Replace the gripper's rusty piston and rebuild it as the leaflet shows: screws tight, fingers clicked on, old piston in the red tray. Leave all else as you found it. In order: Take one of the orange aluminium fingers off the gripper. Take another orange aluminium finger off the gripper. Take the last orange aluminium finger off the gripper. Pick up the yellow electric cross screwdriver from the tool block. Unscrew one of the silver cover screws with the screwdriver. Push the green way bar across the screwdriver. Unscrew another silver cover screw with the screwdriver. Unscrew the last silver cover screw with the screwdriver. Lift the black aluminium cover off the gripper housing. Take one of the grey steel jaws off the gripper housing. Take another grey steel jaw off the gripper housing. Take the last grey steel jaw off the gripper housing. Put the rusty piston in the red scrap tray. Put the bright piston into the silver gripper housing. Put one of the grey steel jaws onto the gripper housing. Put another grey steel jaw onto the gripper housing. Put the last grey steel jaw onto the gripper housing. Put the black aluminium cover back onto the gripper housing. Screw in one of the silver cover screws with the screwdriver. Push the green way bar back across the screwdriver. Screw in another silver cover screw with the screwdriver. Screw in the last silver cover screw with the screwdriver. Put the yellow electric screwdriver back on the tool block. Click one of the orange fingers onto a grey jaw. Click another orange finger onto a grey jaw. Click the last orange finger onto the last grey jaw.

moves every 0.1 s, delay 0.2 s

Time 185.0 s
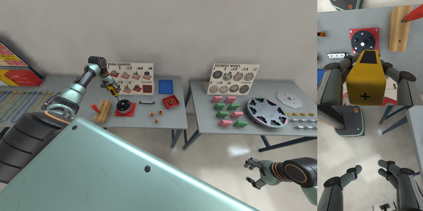C556 R610653253500600500543500590037t500472645i512526647m488526647e616590173 L415650384503600500401503513036t500525644i512472646m488472646e398595306

L498485497500494500500
L496493497500486500500
L491499496499475501500
L486500496499465501500
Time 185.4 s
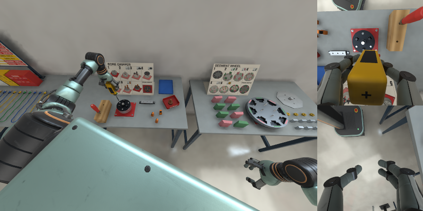C556 R610653253500600500543500590037t500472645i512526647m488526647e616589173 L414645384504600500400504503036t500525645i512472647m488473646e396592307

L484500496499459501500
L484499496499455501500
L483499495499454501500
L484499495500455501500
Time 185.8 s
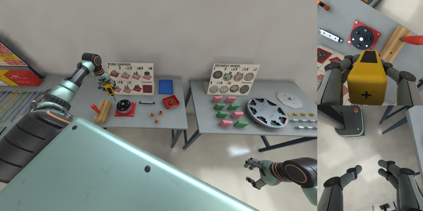C556 R610653253500600500543500590037t500472645i512526647m488526647e616590173 L408646383502600500415501447036t500525645i512472647m488473646e393589305

L484498495500455502500
L484498495500455501500
L483499496500454501500
L484499496500454501500
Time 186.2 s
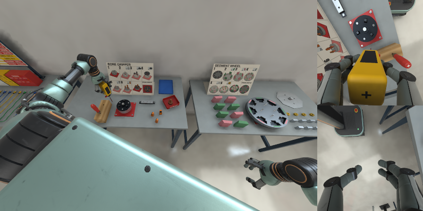C556 R610653253500600500543500590037t500472645i512526647m488526647e616590173 L401646382500600500468500405036t500525645i512472647m488473646e388585303

L484499495500455501500
L484499495501454501500
L484499495501454501500
L484499495501455501500
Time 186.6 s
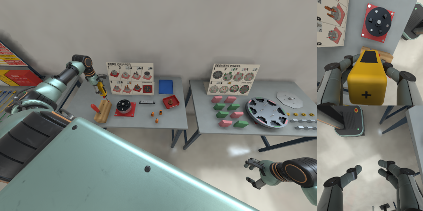C556 R610653253500600500543500590037t500472645i512526647m488526647e616590173 L393647380499600500536500407036t500525645i512472647m488473646e385581301

L484499496501455501500
L483499496501454502500
L485499495501457501500
L487498495502461501500
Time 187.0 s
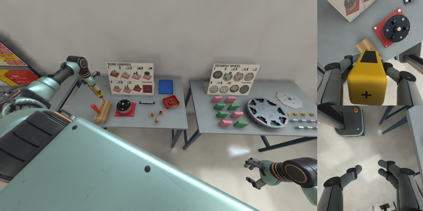C556 R610653253500600500543500590037t500472645i512526647m488526647e616590173 L386648379497600500587502450036t500525645i512472647m488473646e383577301

L490498496502470501500
L494498497501480501500
L497501498500491501500
L500505498500497500500
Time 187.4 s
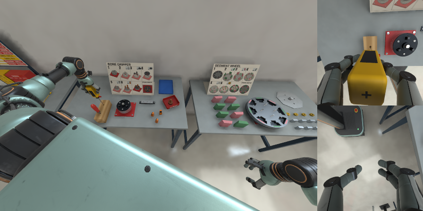C556 R610653253500600500543500590037t500472645i512526647m488526647e616590173 L381648378496600500600504494036t500525645i512472647m488473646e382574300

hold
hold
hold
L500501498501501500500
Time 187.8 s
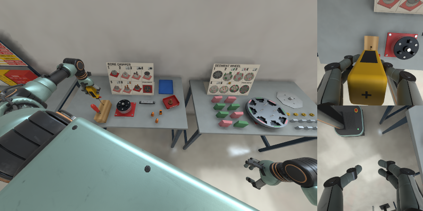C556 R610653253500600500543500590037t500472645i512526647m488526647e616590173 L381650378496600500600504497036t500525645i512472647m488473646e382576300

L499503499502501499500
L500505499
L500506499
L501510498
L501513499
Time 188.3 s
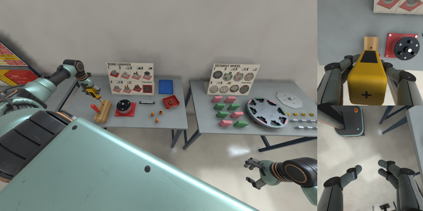C556 R610653253500600500543500590037t500472645i512526647m488526647e616590173 L381653378497600501600503496036t500525645i512472647m488473646e383578300

L500517498
L500520498
L500520498
L501517499
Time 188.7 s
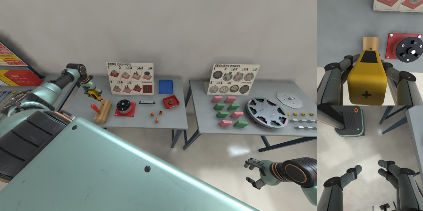C556 R610653253500600500543500590037t500472645i512526647m488526647e616590173 L381660378497600501600503496036t500525645i512472647m488473646e387585300

L501511499
L501506499
L500502498
L500499498
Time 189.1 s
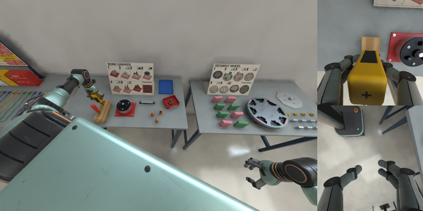C556 R610653253500600500543500590037t500472645i512526647m488526647e616590173 L381667378497600501600503496036t500525645i512472647m488473646e390590300

hold
hold
hold
hold
L500498499
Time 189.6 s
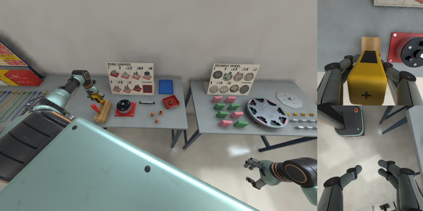C556 R610653253500600500543500590037t500472645i512526647m488526647e616590173 L381668378497600501600503496036t500525645i512472647m488473646e390590300

hold
L500498499
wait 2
Lt500487496i500511497m500511497
Lt500501500i500501500m500501500
Lt500501500i500499500m500499500
L500498499t500502500i500497500m500497500
L500497499t500502500i500496500m500496500
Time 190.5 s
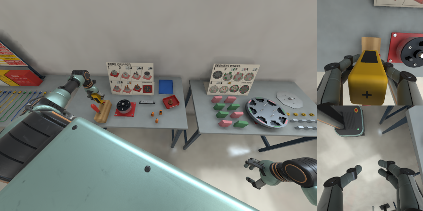C556 R610653253500600500543500590037t500472645i512526647m488526647e616590173 L381668378497600501600503496039t500528645i512471647m488472646e390590301

L500495499t500508500i500492500m500492500
L500485498t500509500
L500473498
L500462498i500498500
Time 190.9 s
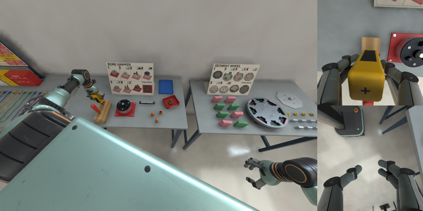C556 R610653253500600500543500590037t500472645i512526647m488526647e616590173 L381665379497600502600503496052t500534645i512465647m488465647e389588300

L500458498
L503466498500502500500
L507479498500505500500
L518485496500513499500
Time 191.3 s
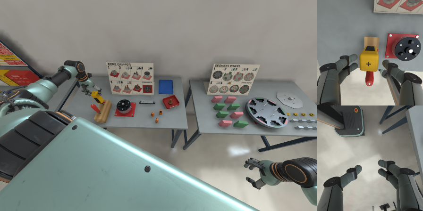C556 R610653253500600500543500590037t500472645i512526647m488526647e616590174 L381650379496600502600504495057t500537645i512463647m488463646e382574300

L529487495499521499500
L541495492499530500500
L548505490500536500500
L550513490500537499500
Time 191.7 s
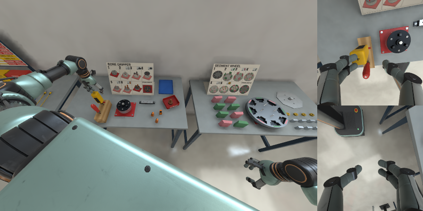C556 R610653253500600500543500590037t500472645i512526647m488526647e616590173 L393645377497600502594503465057t500537645i512463647m488463646e380569299

L550518491500537499500
L549521492500536500500
L549523492500537500500
L549523492500536500500
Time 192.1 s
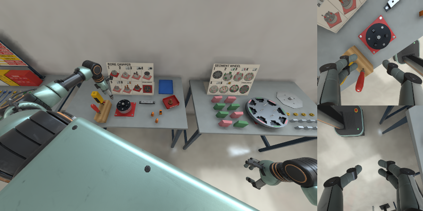C556 R610653253500600500543500590037t500472645i512526647m488526647e616590174 L415653373499600503560503420057t500538645i512463647m488463646e387588298

L550523491501536500500
L548522491501536500500
L547523491501535501500
L549524491501532501500
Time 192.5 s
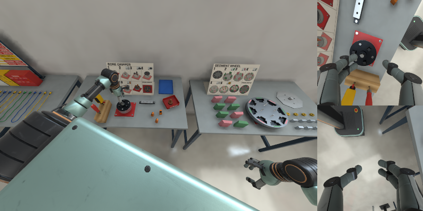C556 R610653253500600500543500590037t500472645i512526647m488526647e615590173 L436664370501600503510503401057t500538645i512463647m488463646e402608295

L549523491501528500500
L548522492501521500500
L547523492500514500500
L548523492500508500500
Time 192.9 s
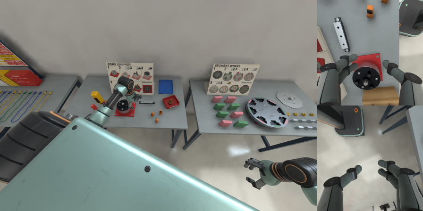C556 R610653253500600500543500590037t500472645i512526647m488526647e615590173 L458674367502600504469504405057t500538645i512463647m488463646e424622292

L548523491
L545523492501501500500
L539522493
L527517495
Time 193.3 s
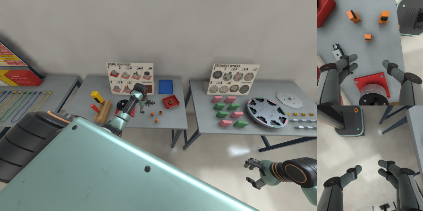C556 R610653253500600500543500590037t500472645i512526647m488526647e615590173 L478685363502600504462504408057t500538645i512463647m488463646e445627288

L515511497
L506505498
L501501499
hold
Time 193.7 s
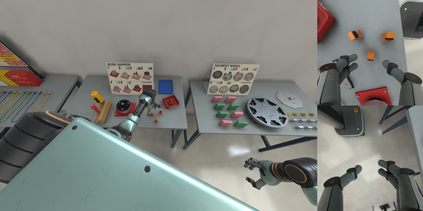C556 R610653253500600500543500590037t500472645i512526647m488526647e615590173 L487690362502600504462505408057t500538645i512463647m488463646e453627287

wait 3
L498500500
L497500500
hold
hold
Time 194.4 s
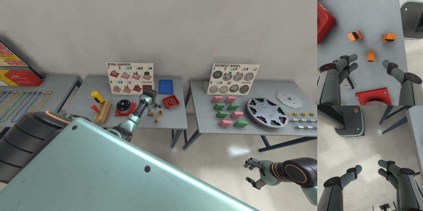C556 R610653253500600500543500590037t500472645i512526647m488526647e615590173 L487690362502600504462505408057t500538645i512463647m488463646e453627287

hold
L499507499t500492501i500509500m500508500
L499516499t500488501i500512500m500512500
L498522500i500512500m500512500
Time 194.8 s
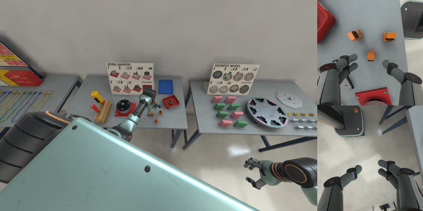C556 R610653253500600500543500590037t500472645i512526647m488526647e615590174 L487692362502600504462505408055t500536645i512464647m488464647e453627287

L498524500t500493499i500506499m500506499
L498519499500500500500t500497500i500503500m500502500
L499512499t500492498i500506499m500505499
L500505500t500486495i500511497m500510497
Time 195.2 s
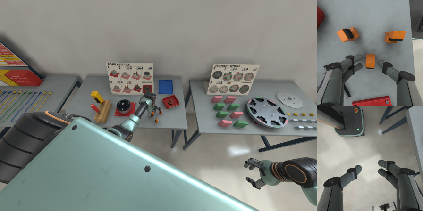C556 R610653253500600500543500590037t500472645i512526647m488526647e615590173 L486701362502600504462504408033t500525645i512475646m488475646e454627288

Lt500502500i500499500m500501500
L499499499i500496501m500497501
Lt500509503i500494502m500495502
Lt500498501i500503501m500502501
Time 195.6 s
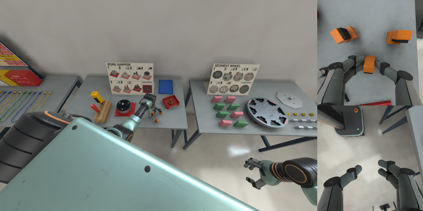C556 R610653253500600500543500590037t500472645i512526647m488526647e615590173 L486703362502600504462504408027t500522644i512478646m488478646e454626289

Li500505500
Lt500495500i500506500m500505500
Lt500495500i500506500m500505500
Lt500495500i500506500m500505500
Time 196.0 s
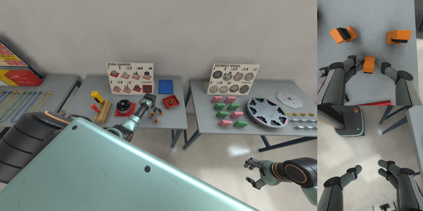C556 R610653253500600500543500590037t500472645i512526647m488526647e615590173 L486703362502600504462504408024t500521645i512481647m488480647e454627289

Lt500495500i500506500m500505500
Lt500497499i500503499m500502499
Lt500491496i500507497m500506497
Lt500486494i500511495m500510496
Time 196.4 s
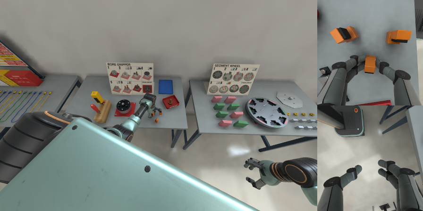C556 R610653253500600500543500590037t500472645i512526647m488526647e615590173 L486703362502600504462504408019t500519646i512483648m488482647e454627289

Lt500485493i500512495m500511496
Lt500485494i500513495m500512496
hold
L499498500
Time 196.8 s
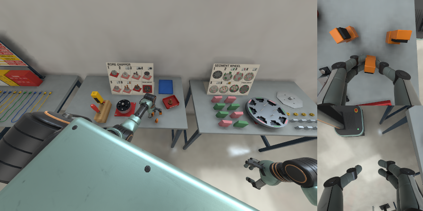C556 R610653253500600500543500590037t500472645i512526647m488526647e615590173 L486703362502600504462504408016t500517645i512484647m488483646e454627289

L499494500
L499489500
L498486500500501500500
L494483501500503500500
